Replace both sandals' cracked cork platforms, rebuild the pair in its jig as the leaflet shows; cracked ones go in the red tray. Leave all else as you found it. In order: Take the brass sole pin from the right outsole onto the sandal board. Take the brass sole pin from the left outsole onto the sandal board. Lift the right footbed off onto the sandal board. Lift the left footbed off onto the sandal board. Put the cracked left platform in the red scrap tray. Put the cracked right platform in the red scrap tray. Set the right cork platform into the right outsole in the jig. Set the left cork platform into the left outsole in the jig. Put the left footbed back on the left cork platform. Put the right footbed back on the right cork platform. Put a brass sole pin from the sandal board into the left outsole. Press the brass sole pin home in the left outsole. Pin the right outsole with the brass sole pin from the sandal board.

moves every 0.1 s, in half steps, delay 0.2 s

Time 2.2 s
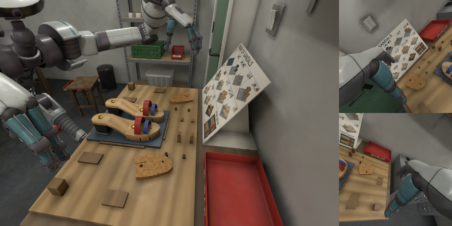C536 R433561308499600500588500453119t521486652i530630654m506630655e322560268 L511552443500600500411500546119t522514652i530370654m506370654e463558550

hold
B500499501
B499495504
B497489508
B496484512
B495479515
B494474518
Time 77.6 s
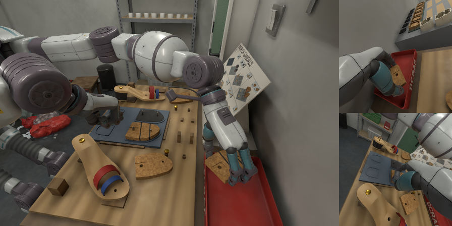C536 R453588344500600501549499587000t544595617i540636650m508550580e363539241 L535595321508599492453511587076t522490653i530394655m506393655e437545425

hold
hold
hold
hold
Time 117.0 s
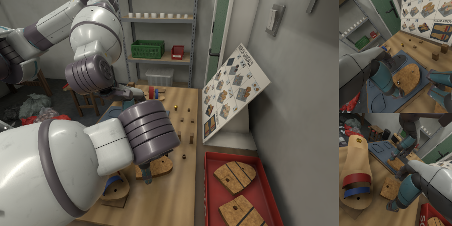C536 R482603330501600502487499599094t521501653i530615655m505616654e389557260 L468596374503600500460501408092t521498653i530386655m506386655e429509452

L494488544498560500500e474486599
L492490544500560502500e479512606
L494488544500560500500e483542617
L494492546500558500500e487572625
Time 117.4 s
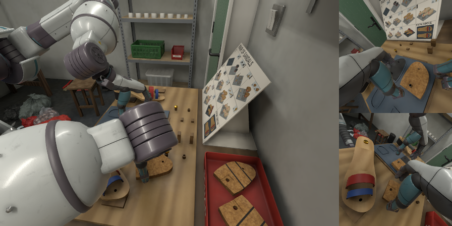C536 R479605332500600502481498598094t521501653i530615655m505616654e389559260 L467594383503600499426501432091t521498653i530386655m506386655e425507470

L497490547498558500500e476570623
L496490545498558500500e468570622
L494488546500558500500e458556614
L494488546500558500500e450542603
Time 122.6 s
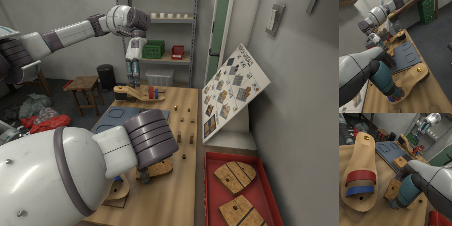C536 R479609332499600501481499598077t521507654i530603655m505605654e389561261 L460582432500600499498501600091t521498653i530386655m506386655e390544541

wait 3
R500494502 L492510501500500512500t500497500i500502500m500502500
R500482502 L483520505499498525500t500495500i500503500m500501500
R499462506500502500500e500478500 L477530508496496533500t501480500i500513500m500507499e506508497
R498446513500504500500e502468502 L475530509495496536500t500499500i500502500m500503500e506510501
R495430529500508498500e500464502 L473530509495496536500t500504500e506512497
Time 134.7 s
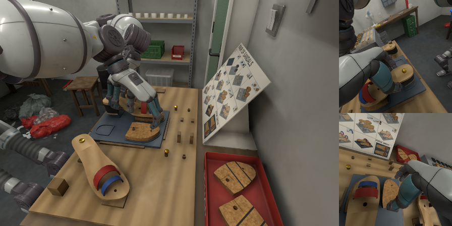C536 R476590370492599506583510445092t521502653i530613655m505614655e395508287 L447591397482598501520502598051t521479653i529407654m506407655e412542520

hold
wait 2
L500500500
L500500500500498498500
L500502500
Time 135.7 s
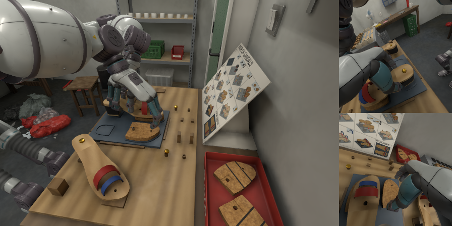C536 R476590370492599506583510445092t521502653i530613655m505614655e395508287 L448592397483599501519502598051t521479653i529407654m506407655e412542520

L501498504
L501498504
L501498504
L501498504
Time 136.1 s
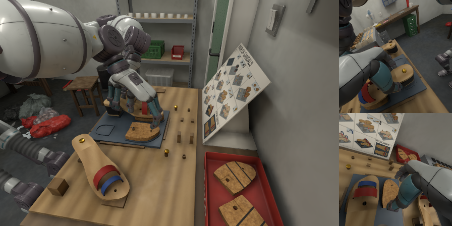C536 R476590370492599506583510445092t521502653i530613655m505614655e395508287 L448592397483599501519502598051t521479653i529407654m506407655e412543520

L501500504
L501500504
L501498504
L501498504
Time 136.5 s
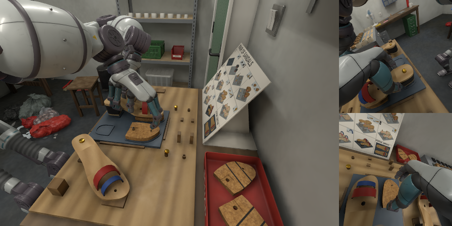C536 R476590370492599506583510445092t521502653i530613655m505614655e395508287 L448592398483599501519502598051t521479653i529407654m506407655e411543521

L499498504
hold
L500500502
L502502500
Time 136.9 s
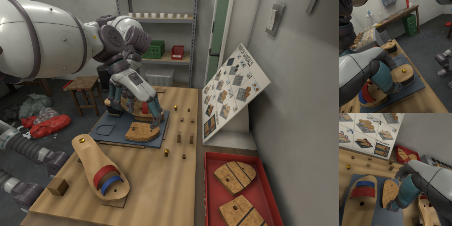C536 R476590370492599506583510445092t521502653i530613655m505614655e395508287 L448592399483599501519502598051t521479653i529407654m506407655e411543521

L502504500
L502504498
L502506500
L500506500e502496500
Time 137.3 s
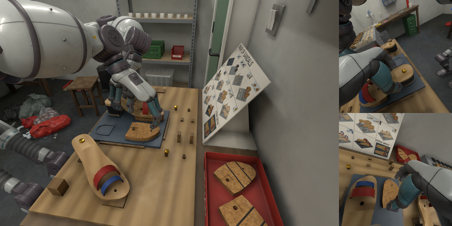C536 R476590370492599506583510445092t521502653i530613655m505614655e395508287 L448593399483599501519502598051t521479653i529407654m506407655e411544521

L500504500
L500498500
hold
hold
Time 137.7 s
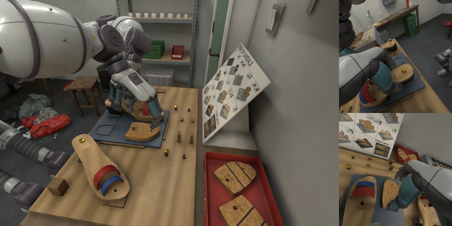C536 R476590370492599506583510445092t521502653i530613655m505614655e395509287 L448594399483599501519502598051t521479653i529407654m506407655e411543521

hold
hold
hold
hold
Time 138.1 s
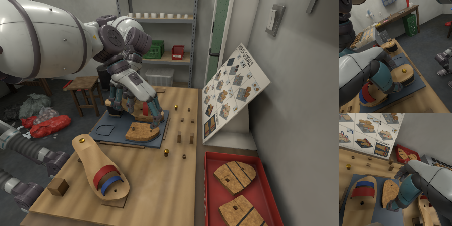C536 R476590370492599506583510445092t521502653i530613655m505614655e395509287 L448593399483599501519502598051t521479653i529407654m506407655e411543521

L500498498
L499498496
L501498494
L501500496
hold
L502502502
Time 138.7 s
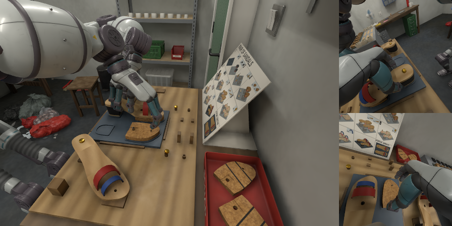C536 R476590370492599506583510445092t521502653i530613655m505614655e395509287 L448593398483599501519502598051t521479653i529407654m506407655e411543521

L503502504
L501500506
hold
hold
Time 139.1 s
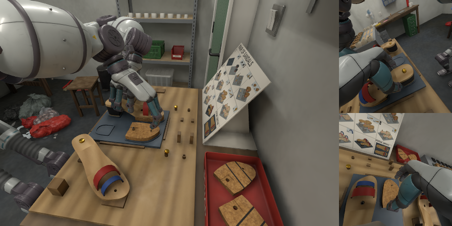C536 R476590370492599506583510445092t521502653i530613655m505614655e395509287 L448594399483599501519502598051t521479653i529407654m506407655e411544521

L500500498
L497500496
L498502498
L498504500
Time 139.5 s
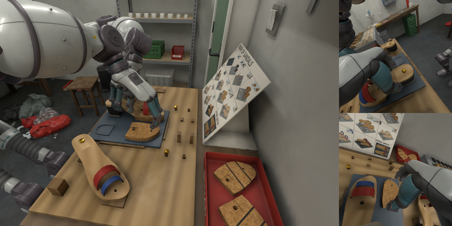C536 R476590370492599506583510445092t521502653i530613655m505614655e395509287 L449594399483599501519502598051t521479653i529407654m506407655e411544521

hold
Lt506450483m500519494
hold
hold
R488498490502488498500t500503500i500497500m500497500 L500502500t503474495i501517497m500510498
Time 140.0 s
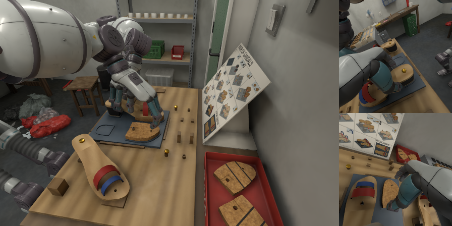C536 R476590370492599506583510445092t521502653i530613655m505614655e395509287 L448594399483599501519502598051t521479653i529407654m506407655e411544521

R473496477503474495500t501504500i500498500m500498500e471524432 Lt499500500i500501500m501500500
R460494463507460493500t501520500i499488500m500493499e456548398 Lt500501500i500499500
R453496454509454492500t500501500i500498500m500498500e442550389 Lm500499500
R450494450511448492500t500510500i500493500m500495500e426544386 Lt500499500i500499500
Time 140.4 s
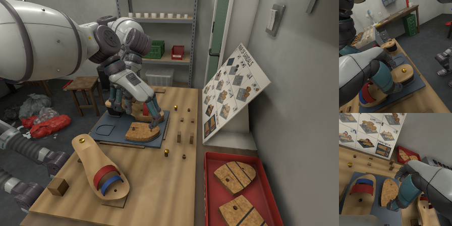C536 R474590368493600506587509452087t521504653i530611655m505612655e392510282 L448594399483599501519503598053t521480653i530407655m505406655e411544521

R446492451511444492500t500493500i500505500m500501501e414540388 Lt500499500m500499500
R446494449511442494500e409544393 Lt500503500i500495500m500495500
R446494449513442495500m500502500e406548402 Lt500507499i500491499m500491499
R445494447514442497500e408552414 L500496500t500509500i500489500m500490500
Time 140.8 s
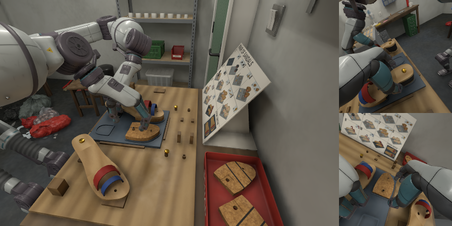C536 R464589359496599510599505485073t522513654i530605655m506607654e378519260 L448595399483599501519502598057t521482653i529405655m506405655e411544521

R445496447514442499500e412558423 L502492500t500507500i500491500m500491500
R448498449514442501500e418560432 L504480499500498500500t500503500i500496500m500496500
R450500450516442501500e426558445 L506474499500494500500i501500500m500499500
R452506452516444501500 L508466499500486500500
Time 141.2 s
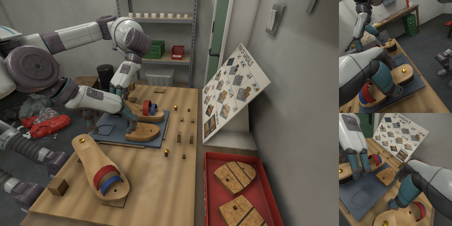C536 R453588349494599516597502526082t522507654i530610655m505609655e360529242 L448594399483599501519502598076t521490653i529393655m506394655e411544521

R457510455515448503500 L510464500502476498500i500501500m500501500
R465514464511456504500 L514466499502464498500
R473514475509464504500 L520470498503454495500
R485510487507478503500 L522480498503446495500e473468521
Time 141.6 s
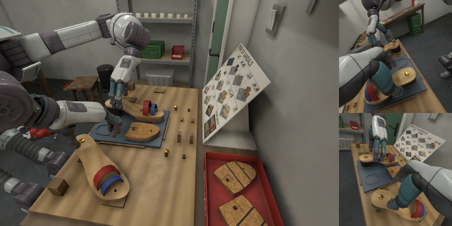C536 R443588340487597521580497560082t522507654i530610655m505609655e348540233 L450588399484599500510502599077t521491653i530393654m506393655e410541522

R495504495503490504500 L526482495503442495500e476462515
L528484495503442495500e479460510
L529488494505442495500
L531490494505440495500
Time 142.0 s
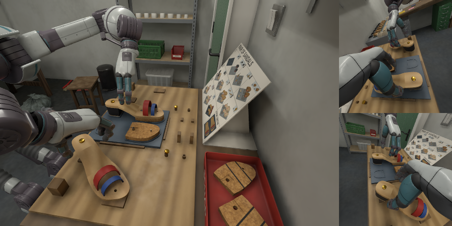C536 R439590336482596523569496572082t522507654i530610655m505609655e346545231 L454583398487599497475500597077t521491653i530393654m506393655e405535526

L529492492506440497500e502482491
L531492492506440497500e513494483
L531494492506442499500e522500476
L533496492506442499500e525492469
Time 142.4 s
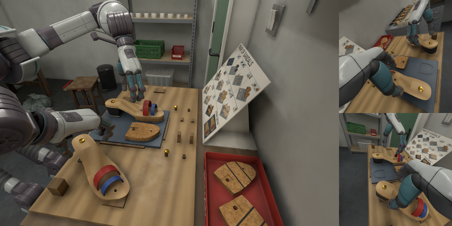C536 R439590336481596523569496573082t522507654i530610655m505609655e346545231 L460581397490599495438497578077t521491653i530393654m506393655e404529525

L533496494508442499500e525476461
L533496492508440499500e526462452
L533496492508440500500e533478449
L533502492508440500500e540494444
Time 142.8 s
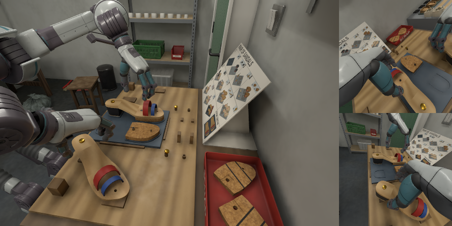C536 R439590337481596522569496573082t522507654i530610655m505609655e346545231 L467580395492600495412495547077t521491653i530393654m506393655e408527520

L533506494509442502500
L531510494507444503500
L527512493507448503500
L519514494507454503500
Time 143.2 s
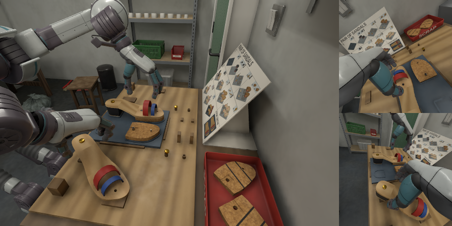C536 R439590336481596522569496573082t522507654i530610655m505609655e346545231 L474579394492600496401492508077t521491653i530393654m506393655e415524509

L514514497504464501500e520488456
L508510500504478501500e510490476
hold
L500500500
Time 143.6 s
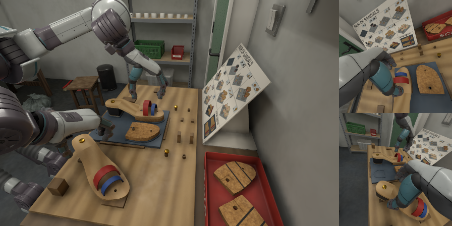C536 R439590336481596523569496573082t522507654i530610655m505609655e346545231 L478582393491600496404490475077t521491653i530393654m506393655e420521499

hold
hold
R496516501t500502500i500498500m500496500
R493530503t500504500i500496500m500495500e495504497
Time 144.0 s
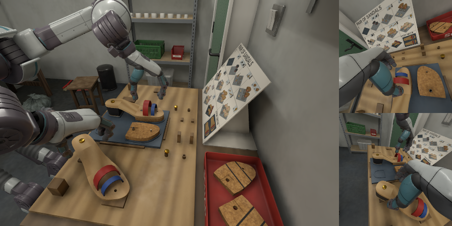C536 R439590337481596523569496573082t522507654i530610655m505609655e346545231 L478582393491600497405491472077t521491653i530393654m506393655e421521497

R491534506m500495500
R493526505t500503500i500496500m500495500
R496516503t500503500i500496500m500495500
Rt500503500i500496500m500495500
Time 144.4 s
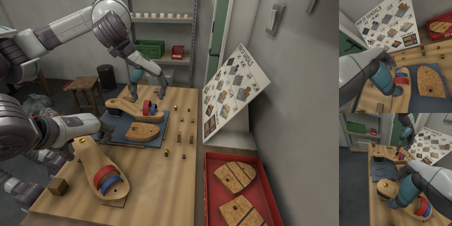C536 R438595337481596523569496573076t522510654i530607655m506605655e346546231 L478582393491600497405491472077t521491653i530393654m506393655e421521497

Rt500503500i500496500m500495500
Rt500503500i500496500m500495500
Rt500503500i500496500m500495500
Rt499504500i500495500m500495500
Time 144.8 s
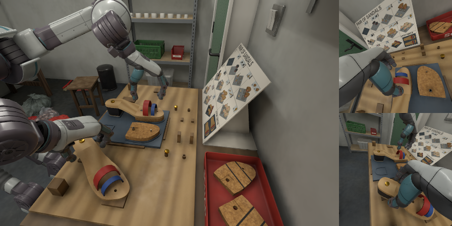C536 R437597337481596523569496573067t522513654i530602655m506599655e346547231 L478582393491600497404491472077t521491653i530393654m506393655e421521497

Rt499504500i500495500m500499500
Rt500504500i500494500
Rt500500499i500494500
Rt500508499i500495499m500496499
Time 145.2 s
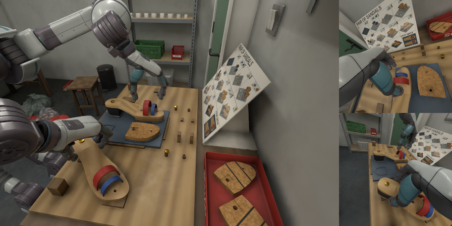C536 R437597337481596523569496573058t521517654i530596655m506594655e346547231 L478582393491600497404491472077t521491653i530393654m506393655e421521497

Rt502527495i500483496m500490497
Rt504544488i500472492m501485495
Rt505549485i500469491m501483495
Rt505550484i499467490m501482495
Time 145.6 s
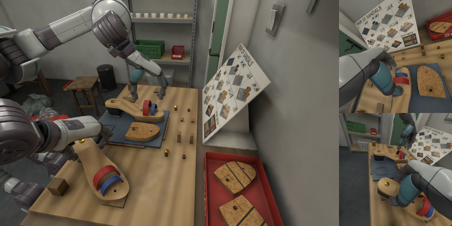C536 R437597337481596523569496573053t521520653i530592654m506593654e346547231 L478582393491600497405491472077t521491653i530393654m506393655e421521497

hold
hold
Rm500482495
hold
